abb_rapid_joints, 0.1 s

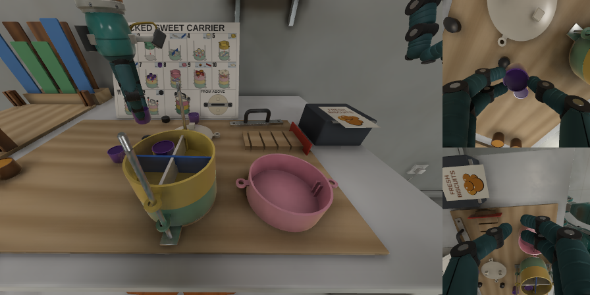R joints 95 78 -73 115 104 -89 -121, 404 -249 223, 1 0 -100, -100 2 -1, 10, tips 0 -14 146, 12 14 147, -12 13 147. L joints 86 54 -74 94 -90 85 -93, 490 173 111, 1 1 -100, -87 -49 -1, 25, tips 0 23 145, 12 -21 146, -12 -18 146. Torso joints 483. Base. Head 0 37. Camera 195 0 232, 80 0 -60, 0 -100 0
T_ROB_R: MoveAbsJ [95.3,78.4,-73.2,115.3,104.1,-89.2,-120.6], vmax, fine, tool0;
T_ROB_R: g_MoveTo 10.3;
T_ROB_R: Set_thumb [0.0,-14.0,145.7];
T_ROB_R: Set_index [11.5,13.6,146.7];
T_ROB_R: Set_middle [-11.5,13.1,146.9];
T_ROB_L: MoveAbsJ [85.6,54.5,-74.1,94.3,-90.4,84.8,-93.2], vmax, fine, tool0;
T_ROB_L: g_MoveTo 25.3;
T_ROB_L: Set_thumb [0.0,22.7,144.9];
T_ROB_L: Set_index [11.5,-21.2,146.2];
T_ROB_L: Set_middle [-11.5,-18.1,146.0];
Set_torso [482.8];
Set_base [0.0,0.0,0.0];
Set_head [-0.1,37.2];

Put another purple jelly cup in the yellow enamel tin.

T_ROB_R: g_MoveTo 10.1;
T_ROB_R: Set_thumb [0.0,-14.1,145.7];
T_ROB_R: Set_index [11.5,12.9,146.8];
T_ROB_R: Set_middle [-11.5,12.5,146.9];
T_ROB_L: MoveAbsJ [87.8,55.5,-72.3,104.2,-88.0,87.3,-74.7], vmax, fine, tool0;
T_ROB_L: g_MoveTo 10.0;
T_ROB_L: Set_thumb [0.0,7.8,139.9];
T_ROB_L: Set_index [11.5,-9.3,142.2];
T_ROB_L: Set_middle [-11.5,-6.1,142.0];
Set_base [-0.1,0.0,0.0];
